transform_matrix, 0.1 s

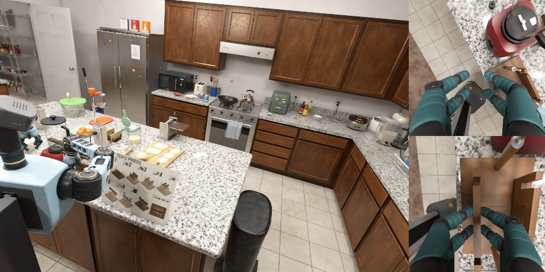R 505 132 111, 4 18 -98, 96 -27 0, 5, tips 19 -10 130, 19 11 130, -19 11 130, -19 -10 130. L 472 318 278, 18 19 -97, 71 -70 0, 25, tips 19 20 131, 19 -21 131, -19 -20 131, -19 20 131. Base. Camera -556 -642 964, 90 0 -43, 5 -99 12
right matrix: 0.267 0.963 0.045 0.505 0.946 -0.271 0.176 0.132 0.182 -0.004 -0.983 0.111; gripper: 0.005; thumb: 0.019 -0.010 0.130; index: 0.019 0.011 0.130; middle: -0.019 0.011 0.130; ring: -0.019 -0.010 0.130
left matrix: 0.680 0.711 0.179 0.472 0.686 -0.703 0.187 0.318 0.259 -0.005 -0.966 0.278; gripper: 0.025; thumb: 0.019 0.020 0.131; index: 0.019 -0.021 0.131; middle: -0.019 -0.020 0.131; ring: -0.019 0.020 0.131
base: 0.000 0.000 0.000

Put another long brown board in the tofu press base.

right matrix: 0.267 0.963 0.044 0.505 0.946 -0.271 0.176 0.132 0.182 -0.005 -0.983 0.108; gripper: 0.000; thumb: 0.020 0.008 0.120; index: 0.018 -0.019 0.112; middle: -0.020 -0.019 0.112; ring: -0.020 0.022 0.107
left gripper: 0.024; index: 0.019 -0.021 0.132
